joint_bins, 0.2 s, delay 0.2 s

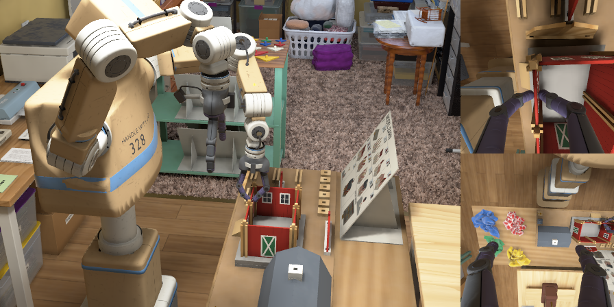R joints 158 18 -126 93 -84 61 57, 336 -234 535, 0 0 -100, 0 100 0, 126, tips 0 -74 146, 0 74 147. L joints 95 28 -123 103 -58 1 -17, 353 235 133, -5 -3 -100, 100 1 -5, 6, tips 0 10 145, 0 -12 146. Torso joints 621. Base. Camera 574 -1473 1181, -15 87 -46, 99 16 -1

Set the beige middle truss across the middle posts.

128 128 128 128 128 128 128 255 128 128 128 128 128 128 128 128 128 128 128 128 128 71 128 127 128 128 129 128 128 128 128 128
